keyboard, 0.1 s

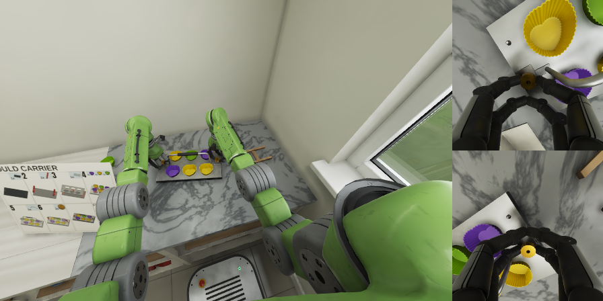R -39 636 506, -1 100 -1, 90 0 -44, 0, tips 18 -6 143, 18 4 141, -18 18 146, -18 -17 146. L -341 635 454, 0 100 0, 90 0 -44, 18, tips 19 18 144, 18 -16 146, -18 -5 142, -18 4 142. Base. Head -17 49. Camera 678, 0 76 65, 100 0 0

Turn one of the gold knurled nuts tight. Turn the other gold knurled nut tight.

R> d2 s2 e11 thumb 0 -4 3 index 0 6 5 middle 0 5 4 ring 0 -4 4 L> a3 w2 e11 x15 ring 0 -1 0
